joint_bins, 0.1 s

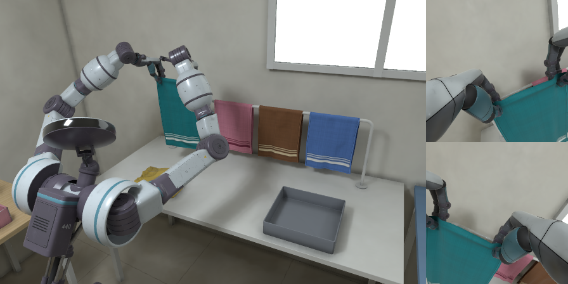R joints 129 17 -36 83 43 -102 43, 865 -48 1342, 27 21 -94, 96 -1 28, 0, tips 21 49 153, 30 66 154, 6 65 154. L joints 149 38 -73 84 74 -79 50, 867 139 1341, 26 -21 -94, -96 -1 -27, 0, tips 22 -48 153, 30 -66 154, 6 -62 155. Torso joints 291. Base. Camera -558 -940 1816, 79 43 -44, 46 -89 -4

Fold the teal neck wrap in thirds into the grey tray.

127 133 128 134 132 126 130 0 128 128 128 128 128 128 128 128 128 128 128 128 134 127 126 134 0 128 128 128 128 128 128 128 128 128 129 128 128 128
